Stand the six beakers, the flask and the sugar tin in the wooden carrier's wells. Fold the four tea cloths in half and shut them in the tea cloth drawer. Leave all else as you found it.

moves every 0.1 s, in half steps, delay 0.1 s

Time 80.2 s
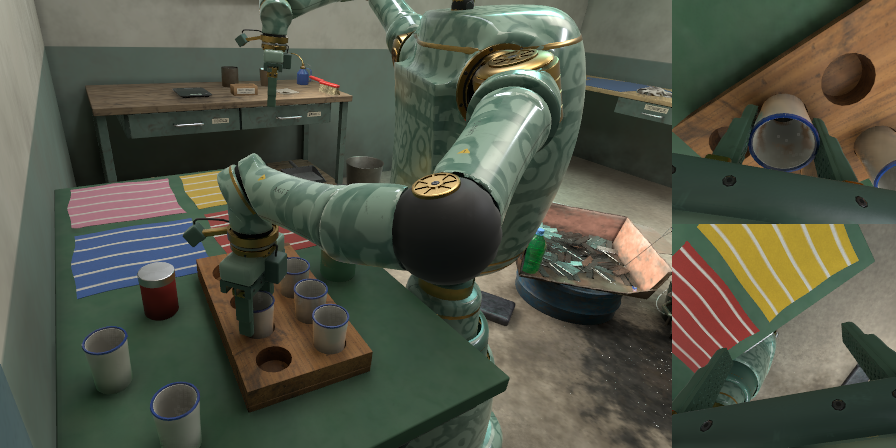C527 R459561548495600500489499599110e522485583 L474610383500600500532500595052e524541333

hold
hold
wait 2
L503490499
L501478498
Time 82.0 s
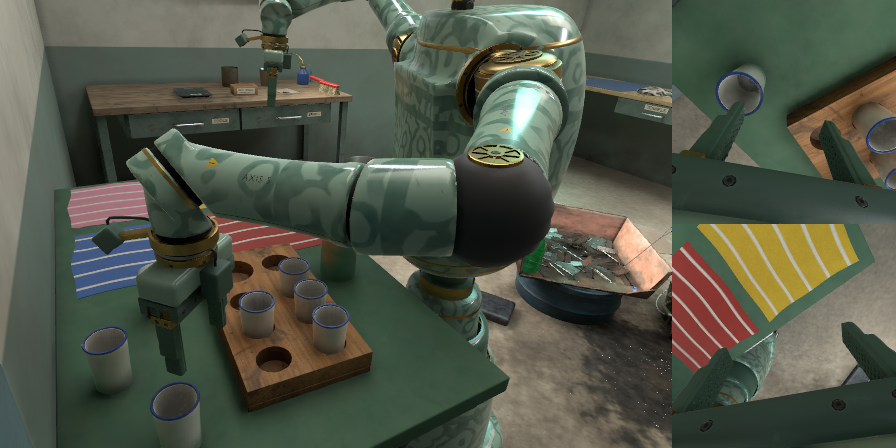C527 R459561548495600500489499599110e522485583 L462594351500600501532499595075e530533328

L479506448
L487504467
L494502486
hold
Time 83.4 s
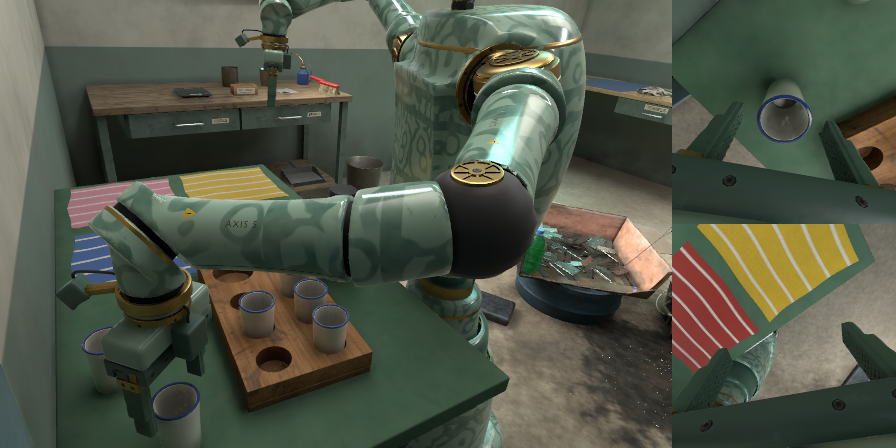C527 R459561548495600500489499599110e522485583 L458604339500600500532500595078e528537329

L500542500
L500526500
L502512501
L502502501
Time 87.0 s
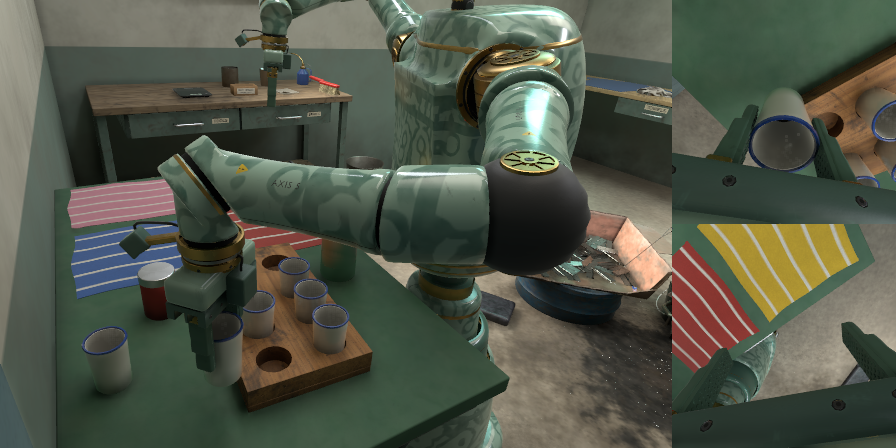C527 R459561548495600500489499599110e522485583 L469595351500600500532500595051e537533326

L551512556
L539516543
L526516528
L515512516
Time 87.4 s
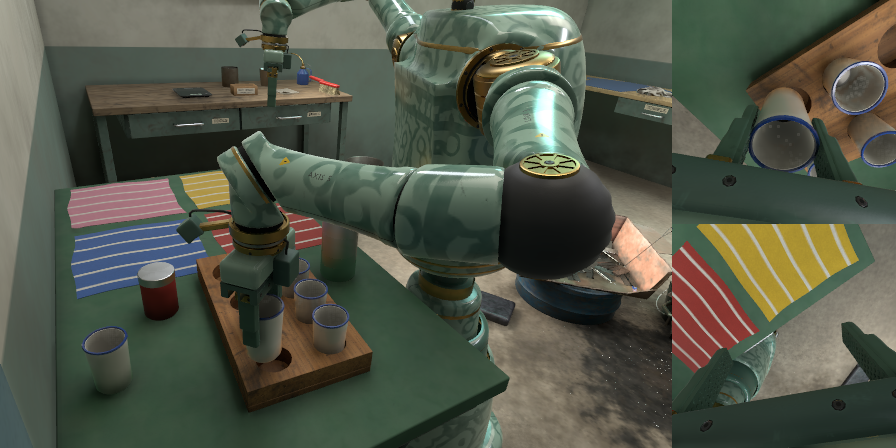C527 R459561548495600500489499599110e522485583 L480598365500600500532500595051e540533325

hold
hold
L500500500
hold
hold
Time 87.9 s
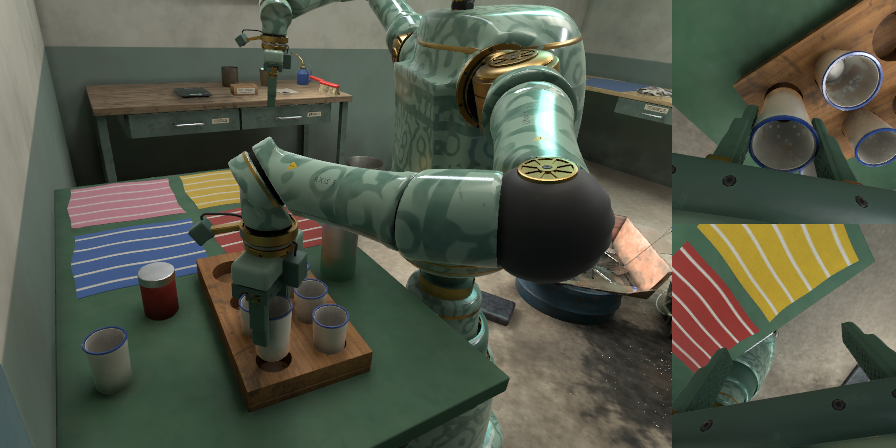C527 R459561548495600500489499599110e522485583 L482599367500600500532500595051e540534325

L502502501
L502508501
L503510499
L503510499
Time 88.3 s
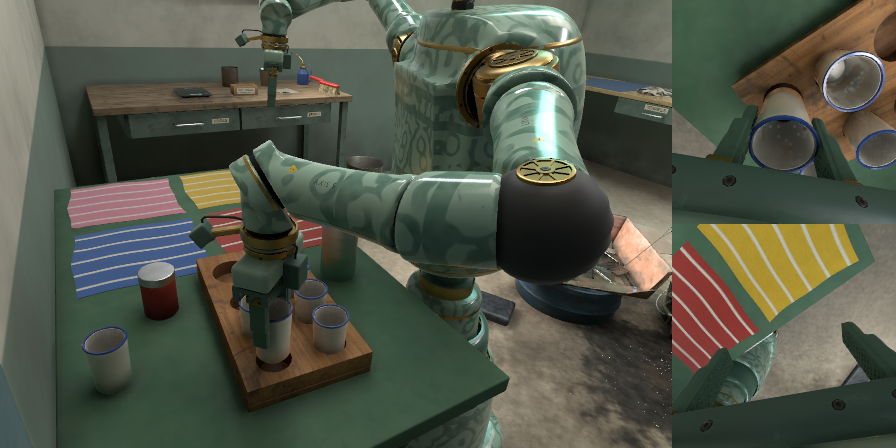C527 R459561548495600500489499599110e522485583 L482601367500600500532500595051e540534325

L503510499
L502510501e498496499
L500508500
L500508500
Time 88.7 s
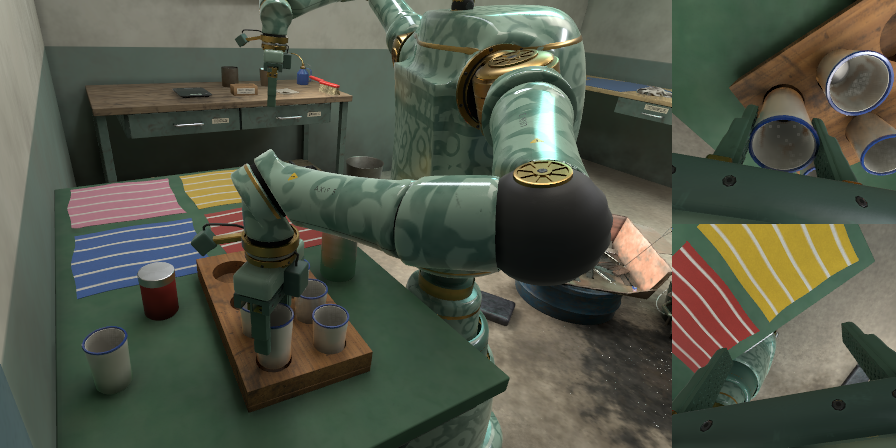C527 R459561548495600500489499599110e522485583 L482603367500600500532500595051e540535325

L502510501
L502510501
L500510500
L500510500
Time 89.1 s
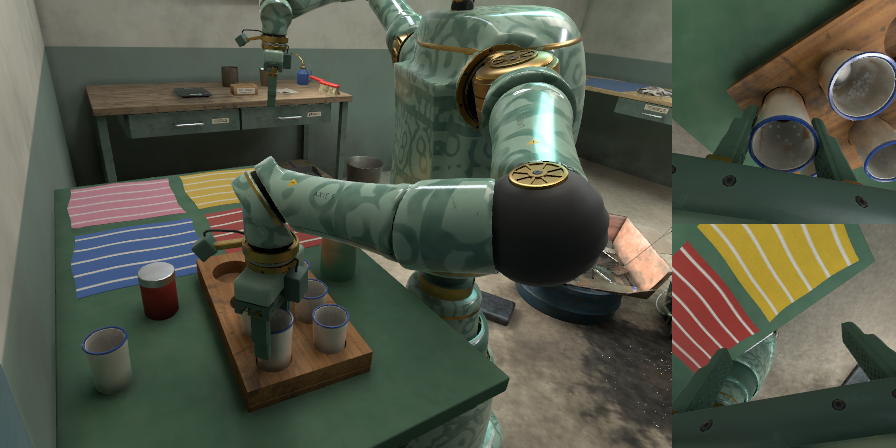C527 R459561548495600500489499599110e522485583 L482605367500600500532500595051e539535325

L500510500
L502508501
L502508501
L501510498
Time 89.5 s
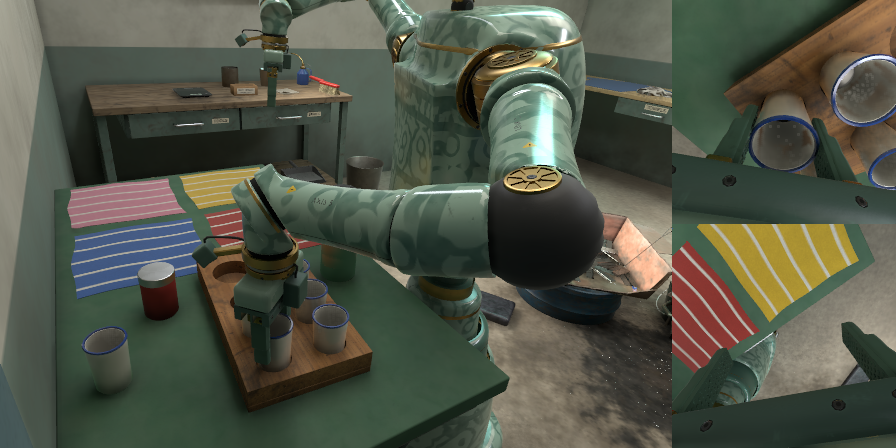C527 R459561548495600500489499599110e522485583 L482607367500600500532500595051e539536325

L501510498
L502510501
L502510501
L500510500
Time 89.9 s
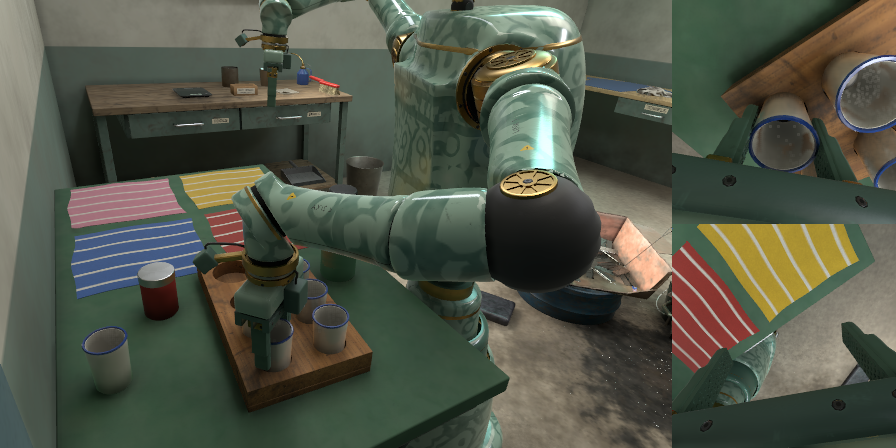C527 R459561548495600500489499599110e522485583 L482610367500600500532500595051e539537326

L500498500
hold
hold
hold
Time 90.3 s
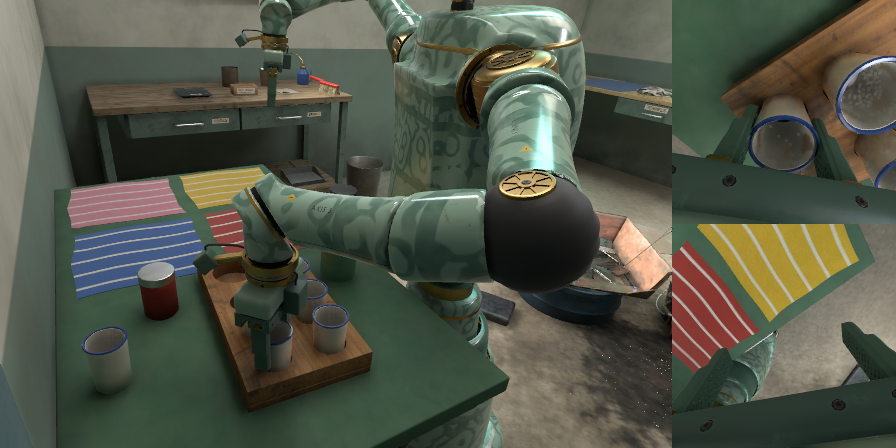C527 R459561547495600500489499599110e522485583 L482610367500600500532500595051e539537326

hold
hold
L500500500500500500521
hold
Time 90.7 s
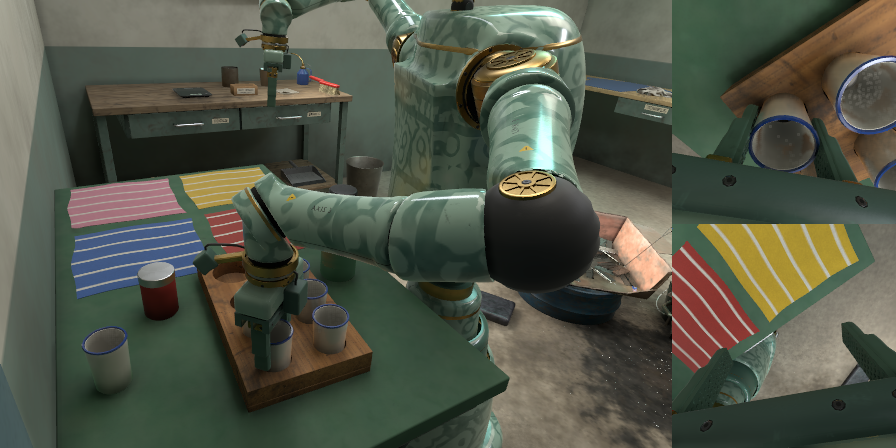C527 R459561548495600500489499599110e522485583 L482610367500600500532500595051e539537326

hold
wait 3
L501490498
L500478500
L498460499499498502500
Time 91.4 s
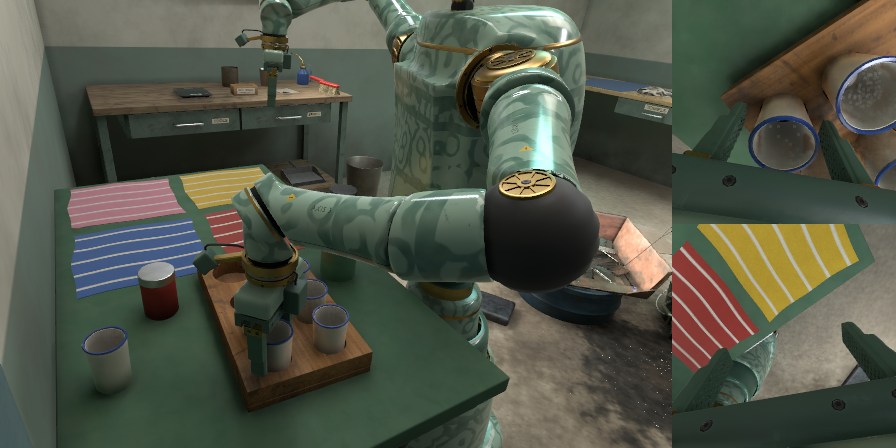C527 R459561548495600500489499599110e522485583 L482609367500600500532500595072e539537326

L494446499
L476440495500494500500
L456442494500488500500
L435458493500480500500
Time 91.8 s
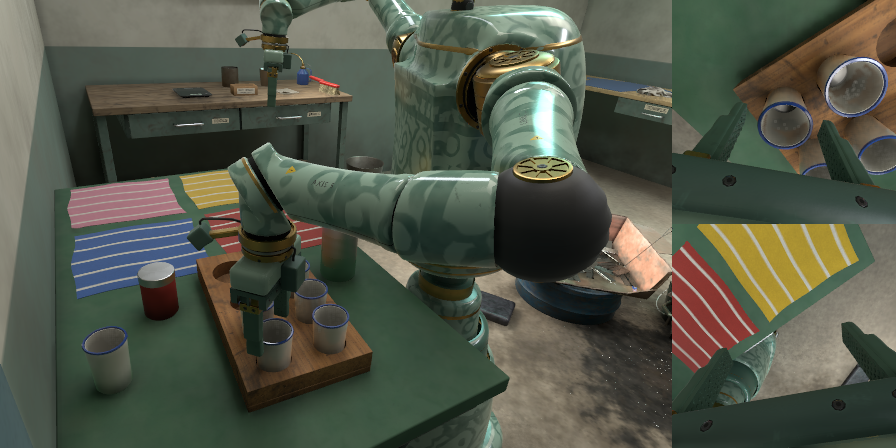C527 R460561548495600500489499599110e522485583 L480599366499600500530500595072e539533325

L419474492500474500500
L410488493500470500500
L405498494498466499503
L405504494498464499500
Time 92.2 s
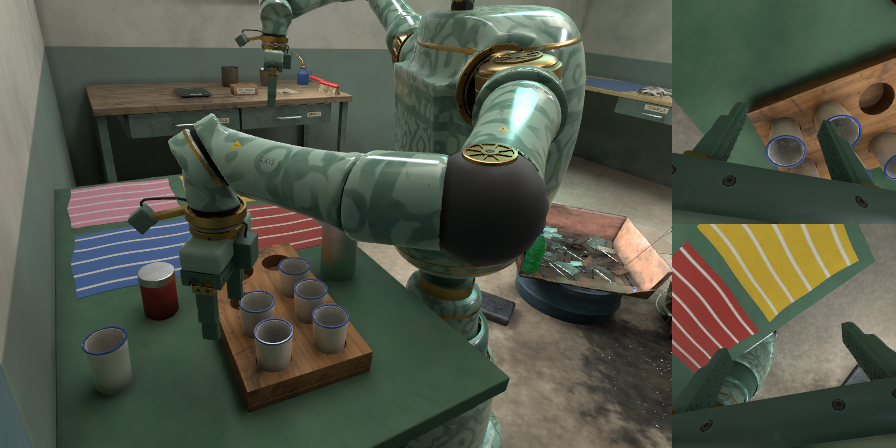C527 R459561548495600500489499599110e522485583 L464593364500600500513500599072e527533329

L404506496499462502504
L405508494499462502500
L407508495499464502500
L413506496498466504500
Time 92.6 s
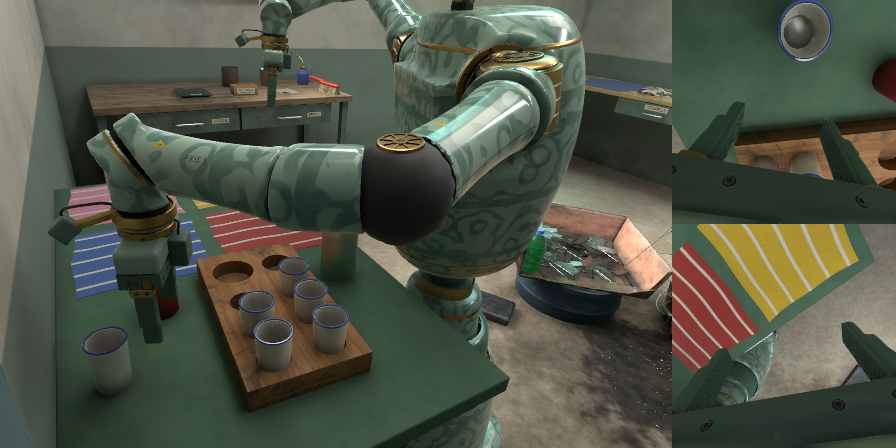C527 R459561548495600500489499599110e522485583 L445594363501600500486500599076e512534339

L424504497498470504500
L446504496497478501500
L466504497497486501500
L484502497
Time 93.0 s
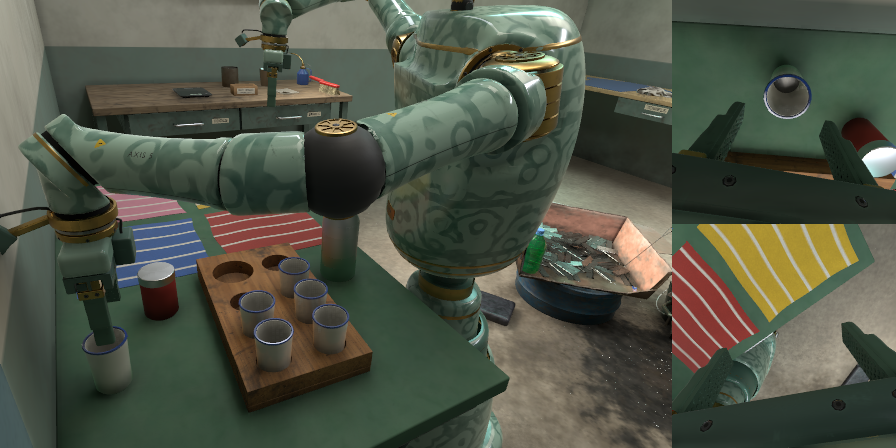C527 R459561548495600500489499599110e522485583 L429595362501600500466500594076e500535351

hold
hold
hold
L500510500
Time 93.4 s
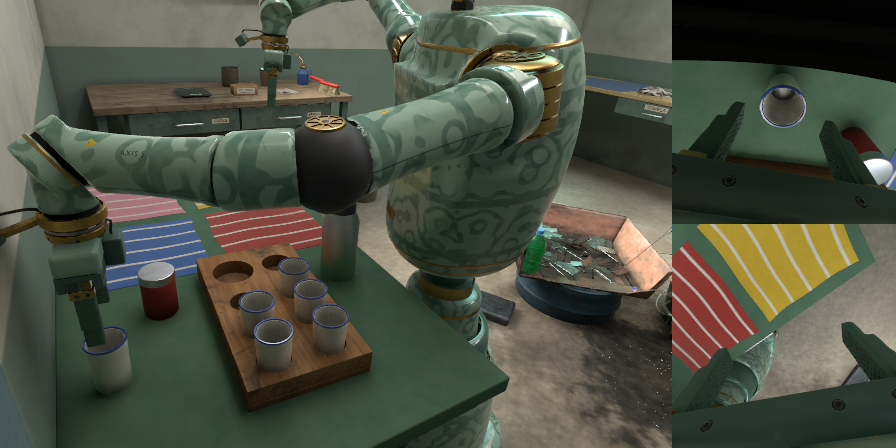C527 R459561548495600500489499599110e522485583 L427595362500600499463501593076e499535353

L500522500502500501500
L501540498
L501554498
L500558500
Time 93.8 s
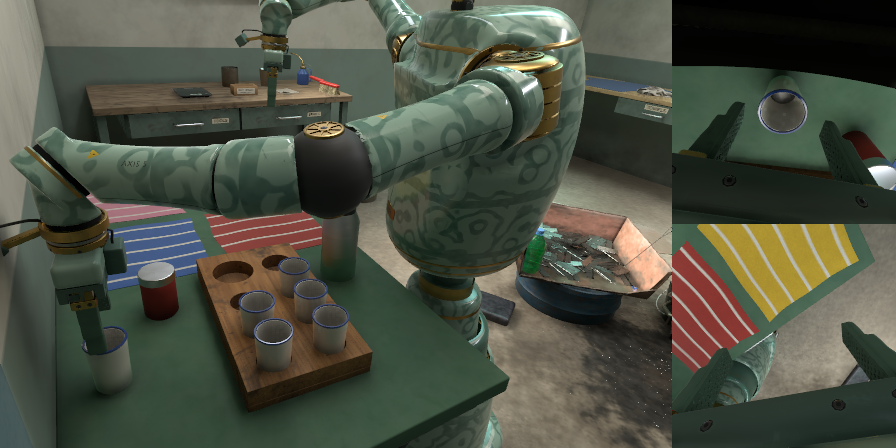C527 R459561548495600500489499599110e522485583 L427600362500600500463500593076e499537354

L502556501
L503542499
L500526500
L500510500
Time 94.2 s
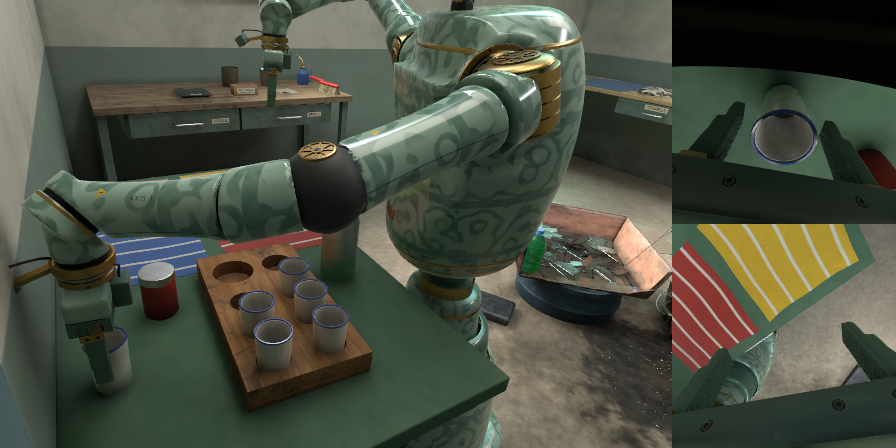C527 R459561548495600500489499599110e522485583 L427611362500600500463500593076e498543357

L500502500
hold
hold
L502498501500500500495
hold
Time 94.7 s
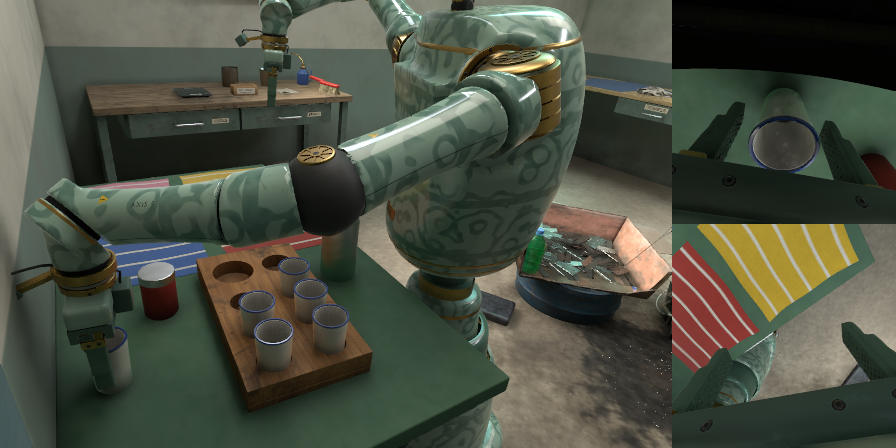C527 R459561548495600500489499599110e522485583 L427613362500600500463500593076e498544357

L500498500500500500495
hold
L500500500500500500495
hold
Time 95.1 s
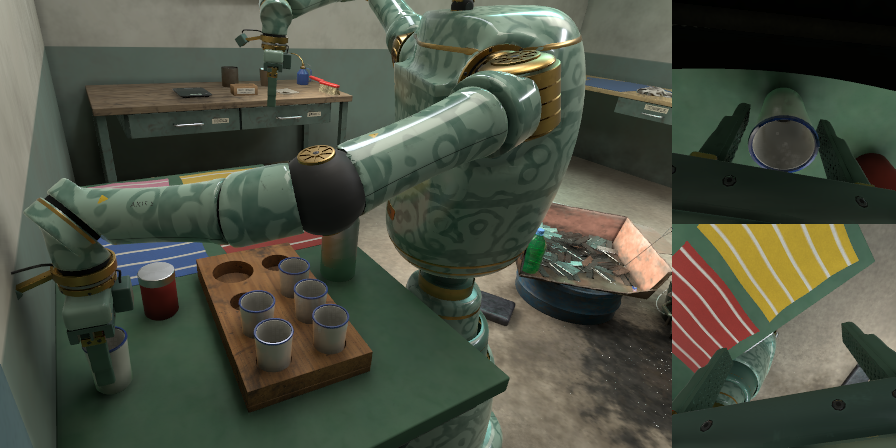C527 R459561548495600500489499599110e522485583 L427613362500600500463500593066e498544357

L503500499500500500495
hold
L502498501500500500495
L500498500
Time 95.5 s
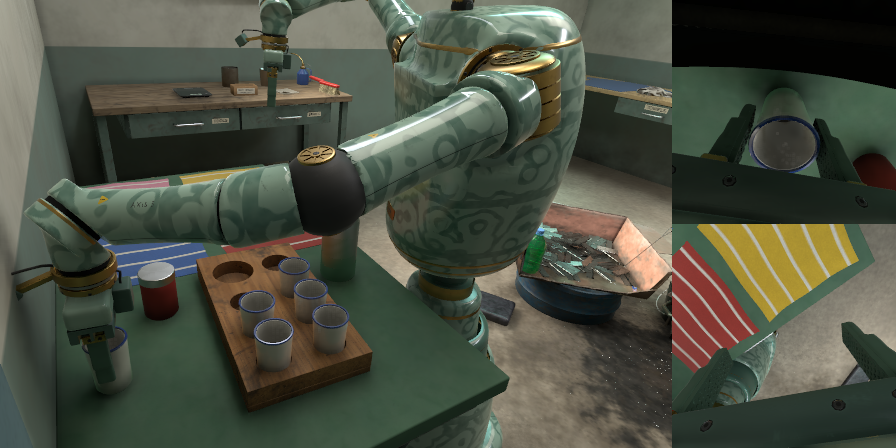C527 R459561548495600500489499599110e522485583 L427613361500600500463500593056e498544357

L500498500500500500495
hold
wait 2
L500492500
L500484500
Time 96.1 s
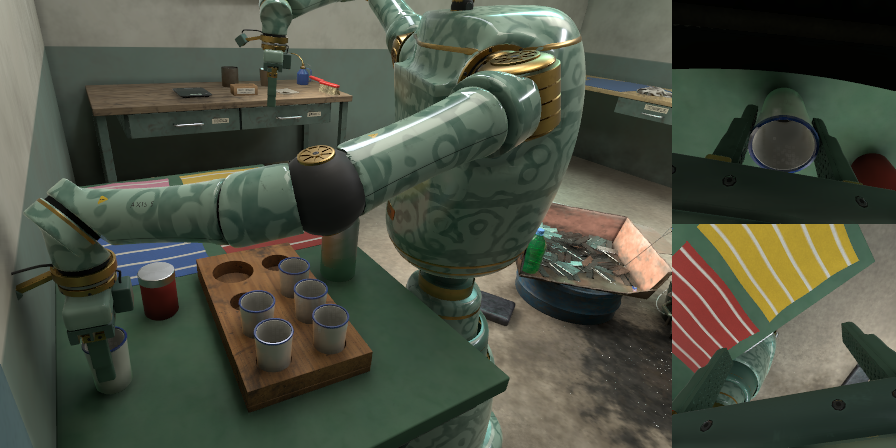C527 R459561548495600500489499599110e522485583 L427613362500600500463500593052e498544357

L502468501
L504456502
L510444507500502500500e509468476
L517442515500504500500e511466472
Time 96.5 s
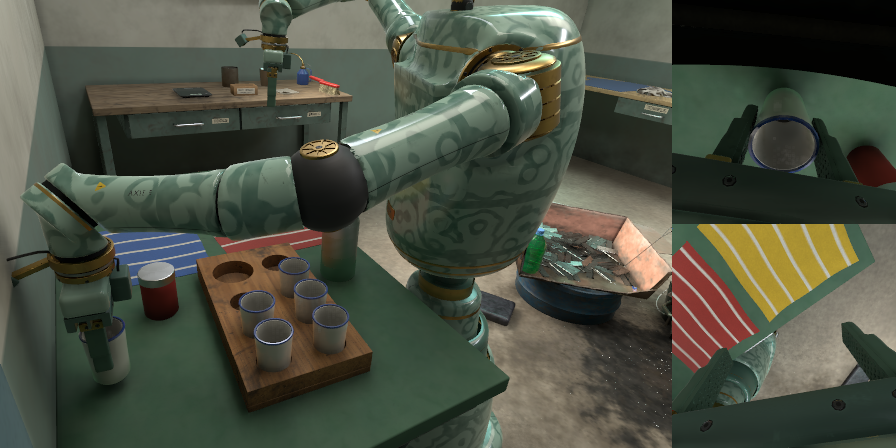C527 R459561548495600500489499599110e522485583 L427607362500600500463500593052e498541355

L529448527500508500500
L540460537501512498500
L552474545501520498500
L556488549501528498500
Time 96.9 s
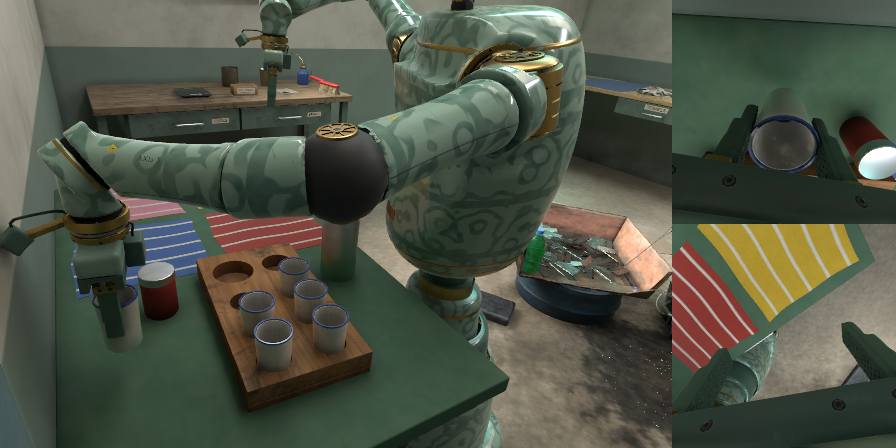C527 R459561548495600500489499599110e522485583 L431598366499600500467500594052e502535349

L559496553501534498500
L561500554501534498500
L562502556501534498500
L562502556503536499500
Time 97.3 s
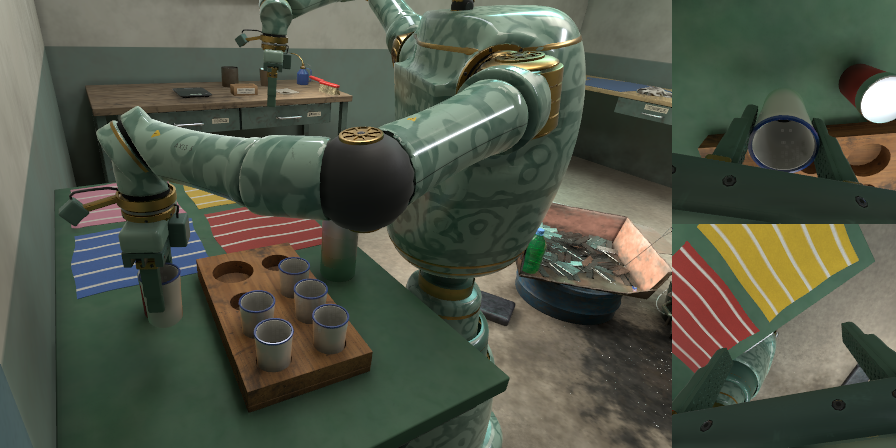C527 R459561548495600500489499599110e522485583 L442595376499600500487500599052e507535343

L560500555503536499500
L559500553501534498500
L557504552501532498500
L554506550500530500500
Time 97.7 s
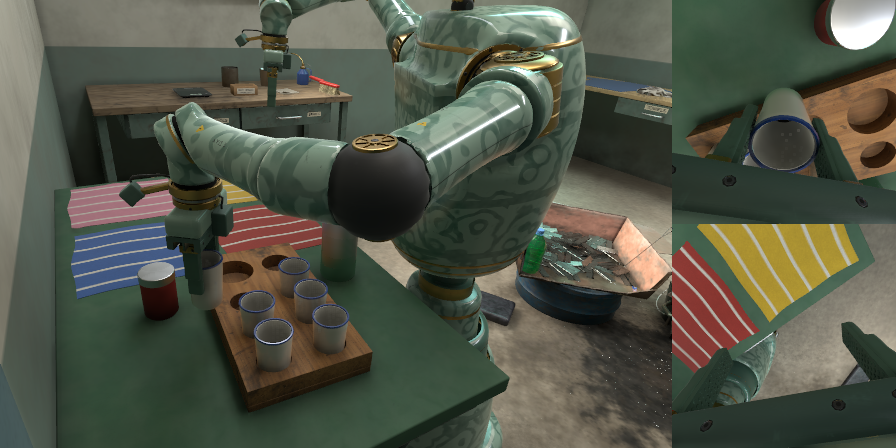C527 R459561548495600500489499599110e522485583 L456596389499600500514500599052e510536341

L545512541500522500500
L534514530501514498500
L522514519501508498500
L513510511
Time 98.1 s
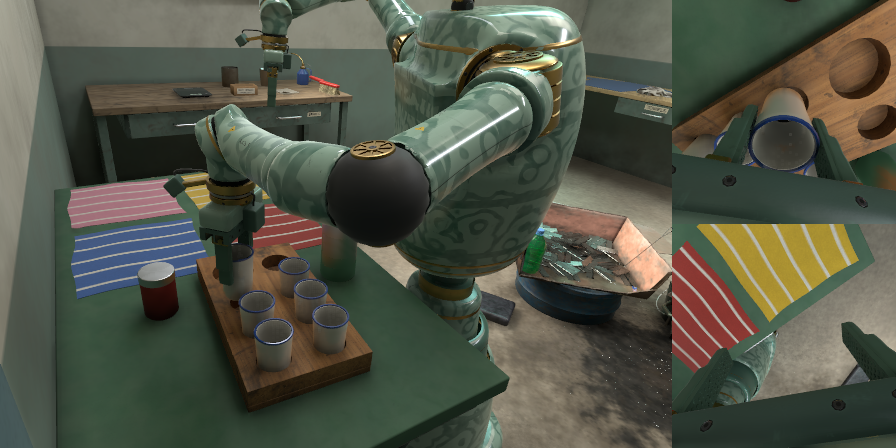C527 R459561548495600500489499599110e522485583 L464598397499600500530500596052e510537341

hold
L502500501
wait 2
L500502500
L500506500
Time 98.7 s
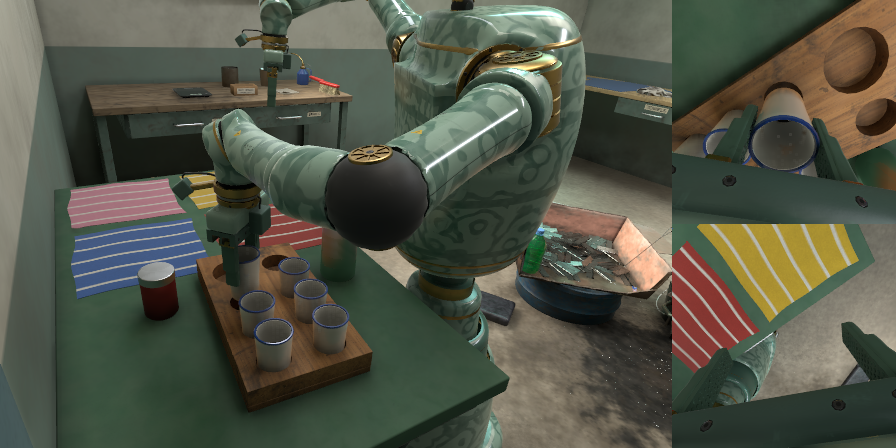C527 R459561548495600500489499599110e522485583 L466599399500600500532500595052e510538342

L500508500
L502508501
L502510501
L502510501
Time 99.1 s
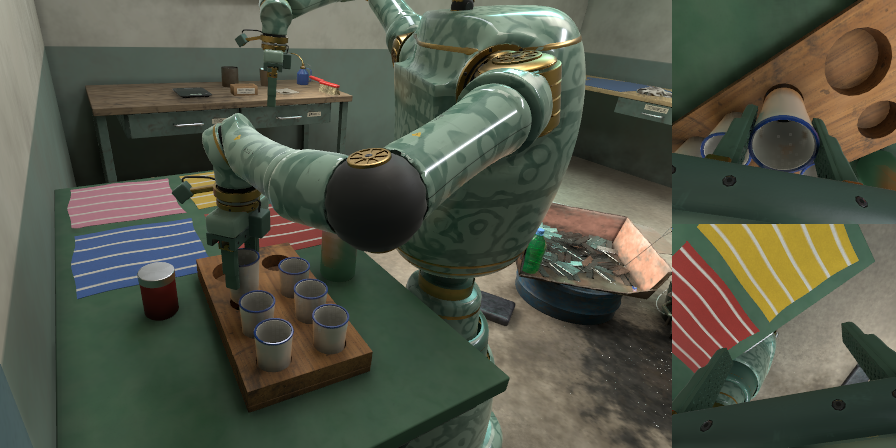C527 R459561548495600500489499599110e522485583 L466601399500600500532500595052e510539342

L500510500
L500510500
L500510500
L502508501
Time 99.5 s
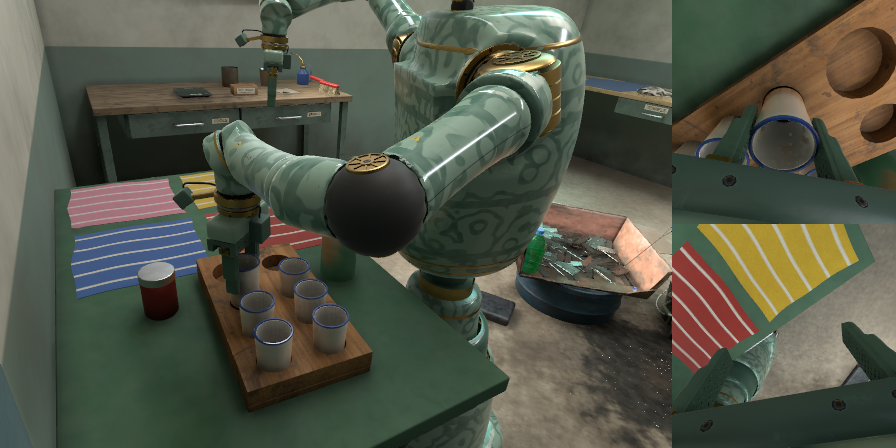C527 R459561548495600500489499599110e522485583 L466604399500600500532500595052e510541342

L502508501
L501510498
L501510498
L500510500
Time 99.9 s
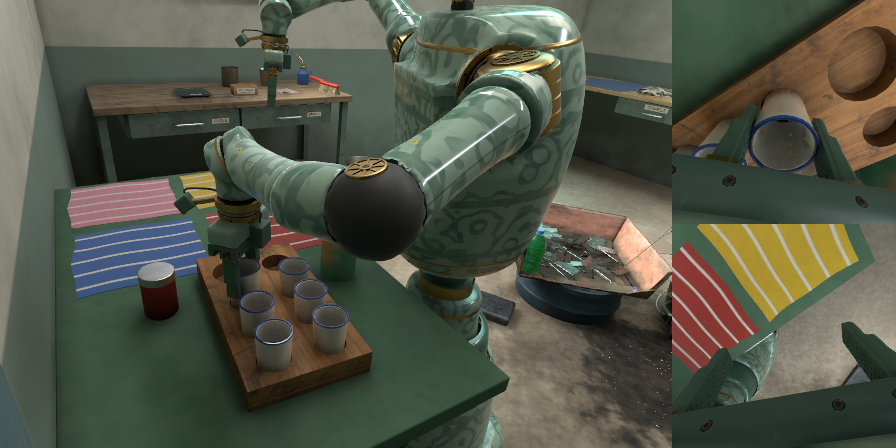C527 R459561548495600500489499599110e522485583 L466605399500600500532500595052e510542343

L502510501
L502510501
L500508500
L500508500
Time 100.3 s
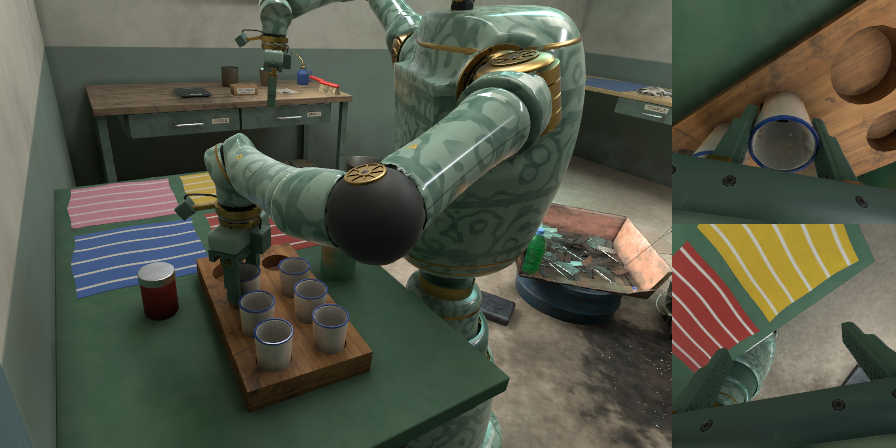C527 R459561548495600500489499599110e522485583 L466608399500600500532500595052e510543343

L502510501
L502510501
L500510500
L500498500
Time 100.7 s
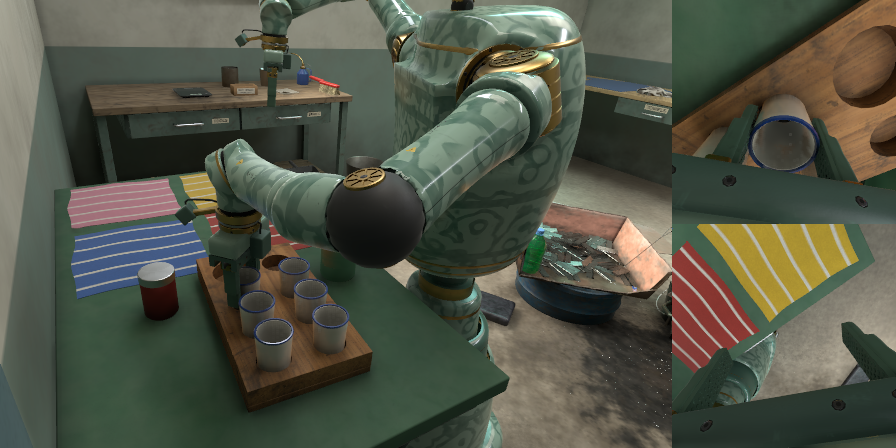C527 R459561548495600500489499599110e522485583 L466610399500600500532500595052e510544343

L501498498
hold
hold
hold
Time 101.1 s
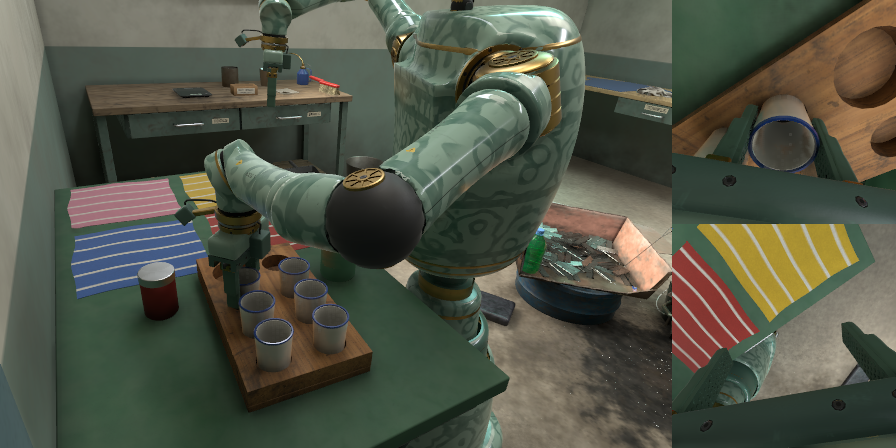C527 R459561548495600500489499599110e522485583 L466610399500600500532500595052e510544343

hold
L500500500500500500520
hold
hold
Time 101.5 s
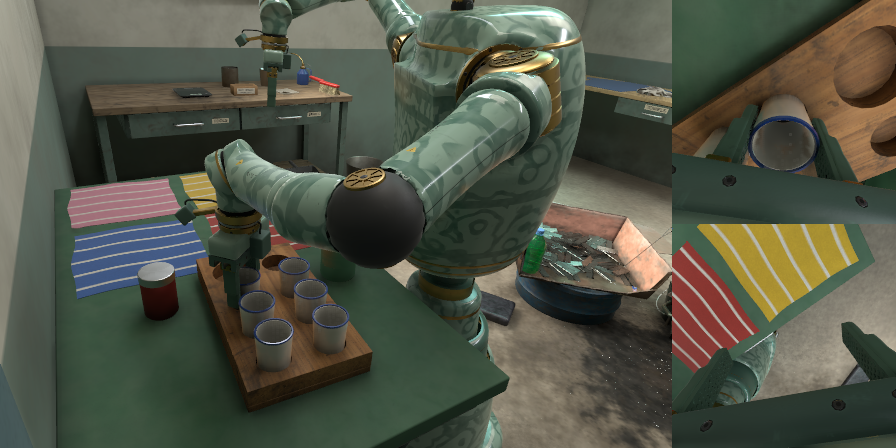C527 R459561548495600500489499599110e522485583 L466610399500600500532500595052e510544343

hold
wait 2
L502490501
L500480500
L498462499
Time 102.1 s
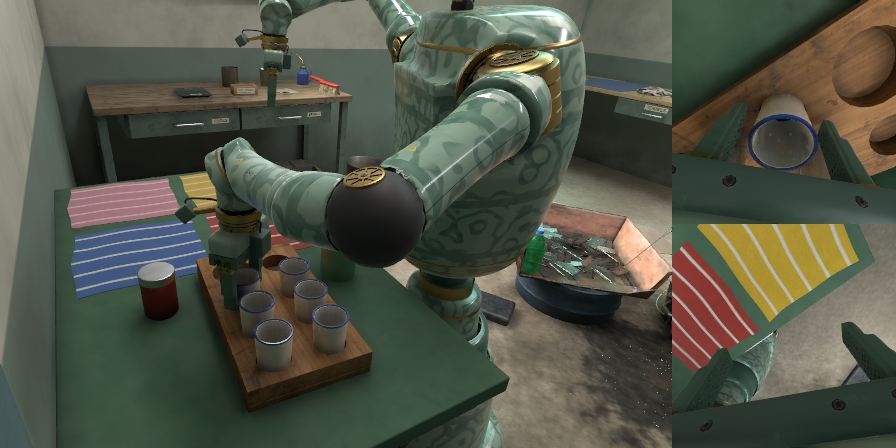C527 R459561548495600500489499599110e522485583 L466609399500600500532500595072e510544343

L494448499500502500500
L480440499500506500500
L465442499500510500503
L444454502500518500500
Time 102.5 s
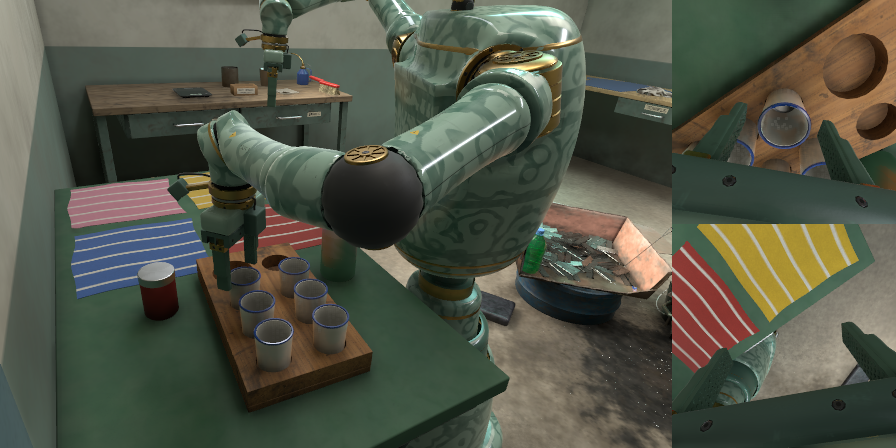C527 R459561548495600500489499599110e522485583 L463598399500600500535500594072e509539343

L429470504500524500500
L424486506500528500500
L423496508499532502504
L424504510499534502500
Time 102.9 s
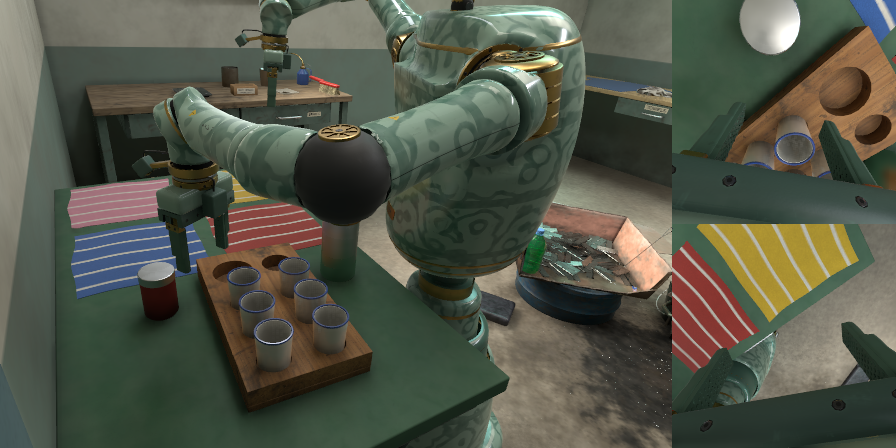C527 R459561548495600500489499599110e522485583 L449593400501600501551499586079e502536349

L426508511499534502503
L431508509501532503500
L441506507501528503500
L458504504499520502500
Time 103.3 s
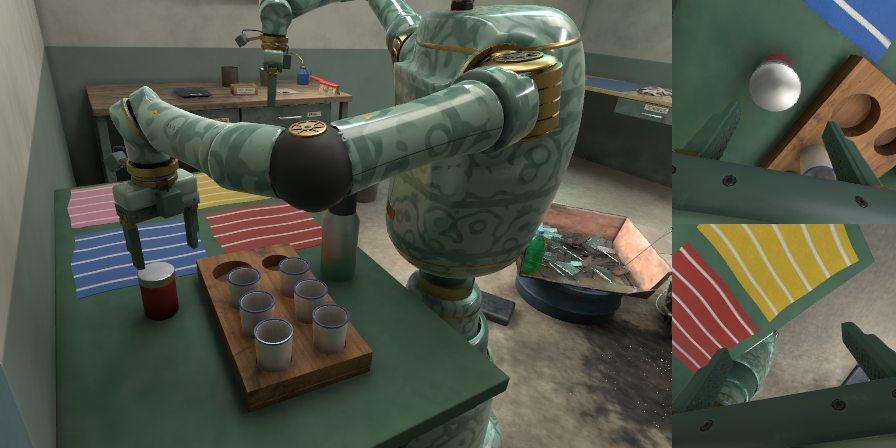C527 R459561548495600500489499599110e522485583 L434594401501600501569499572082e495538360

L474504503499514502500
L488502501
hold
hold
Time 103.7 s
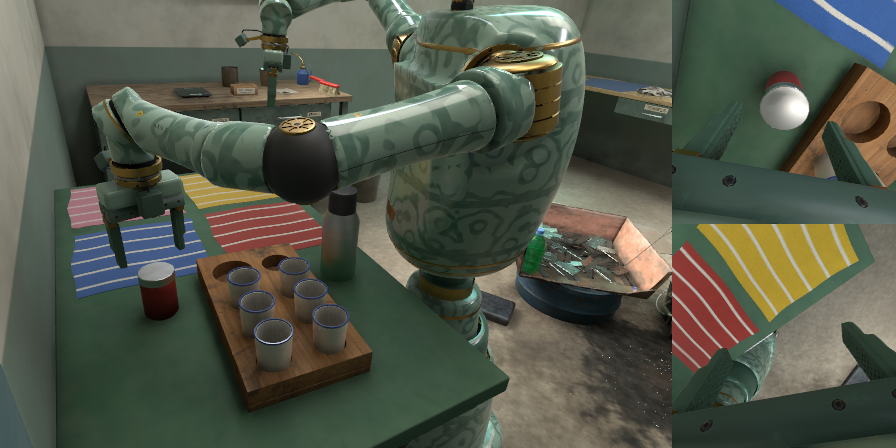C527 R459561548495600500489499599110e522485583 L429595402500600500575500566082e492539366

hold
L500506500
L500514500
L500528500
